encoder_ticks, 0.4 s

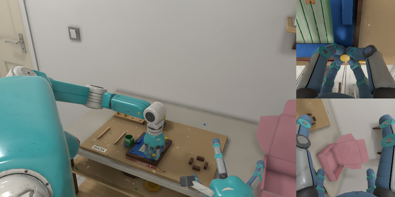R joints 14 47 19 125 94 -65 46, 436 -284 362, 59 78 -22, 78 -48 40, 126, tips 0 -73 123, 72 0 123, 0 72 123, -72 0 123. L joints 54 30 -54 87 -120 95 52, 474 146 50, 1 0 -100, 100 -10 1, 5, tips 0 8 121, 10 0 122, 0 -10 122, -9 0 122. Torso joints 478. Base. Camera 104 -590 771, 37 80 -48, 91 -41 1
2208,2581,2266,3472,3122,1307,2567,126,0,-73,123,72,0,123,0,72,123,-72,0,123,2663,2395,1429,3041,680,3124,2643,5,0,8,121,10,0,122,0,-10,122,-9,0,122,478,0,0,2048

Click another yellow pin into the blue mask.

2208,2582,2266,3473,3122,1307,2568,126,0,-73,123,72,0,123,0,72,123,-72,0,123,2666,2396,1429,3045,684,3128,2646,0,0,-24,86,-34,0,63,0,33,64,35,0,62,478,0,0,2048
